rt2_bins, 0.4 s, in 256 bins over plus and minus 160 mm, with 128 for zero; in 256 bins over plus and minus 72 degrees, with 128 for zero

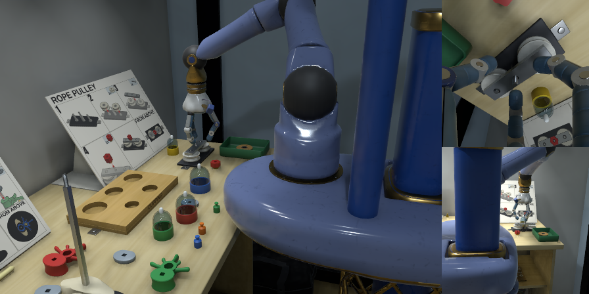R 432 -278 81, 1 -1 -100, 95 31 0, 46, tips 0 -32 147, 26 16 146, -26 16 146. Base. Camera -30 780 494, 32 -87 -36, -94 -33 -3

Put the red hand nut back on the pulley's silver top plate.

0 104 143 128 128 128 155 172 128 128 128 128 128 128 128 128 128 128 128 128
